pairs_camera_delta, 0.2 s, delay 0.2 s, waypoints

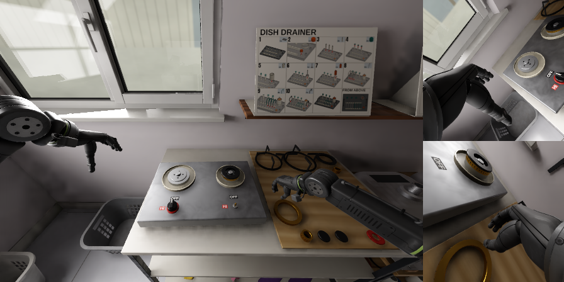R 289 224 604, -1 82 57, -39 -53 76, 24, tips 12 21 105, 20 58 106, 5 58 105, -8 33 55, -18 33 50. L -327 53 438, 0 83 56, -23 54 -81, 81, tips 13 10 103, 18 -89 104, 3 -90 105, -11 -90 102, -24 -88 86. Base. Camera 1376, 0 -83 -56

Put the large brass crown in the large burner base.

R: position x=+11 y=+18 z=+4 rotation rx=-0.3 ry=-0.6 rz=-0.5 grip=+1 thumb thumb_x=+0 thumb_y=+0 thumb_z=+0 middle middle_x=+0 middle_y=+0 middle_z=+0 ring ring_x=+0 ring_y=+0 ring_z=+0 little little_x=-1 little_y=+0 little_z=+0 | L: position x=+0 y=+0 z=+0 rotation rx=+0.0 ry=-0.1 rz=+0.0 | base forward=+0 left=+1 turn_left=+0.0
